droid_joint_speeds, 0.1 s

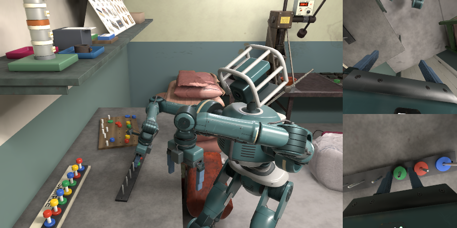R joints 80 84 -79 131 -110 95 97, 366 -391 27, 21 -28 -94, -79 -61 1, 43. L joints 124 12 -102 68 -58 98 -125, 492 43 232, 0 0 -100, 0 100 0, 110. Torso joints 245. Base. Camera 1004 509 752, -64 -66 -40, -72 70 0

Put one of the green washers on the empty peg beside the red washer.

[0.11, -0.03, 0.12, -0.02, 0.16, 0.17, -0.05, 0.58, 0.00, -0.01, 0.00, -0.01, 0.00, 0.00, 0.00, 0.00, 0.000, 0.000, 0.000, 0.00]
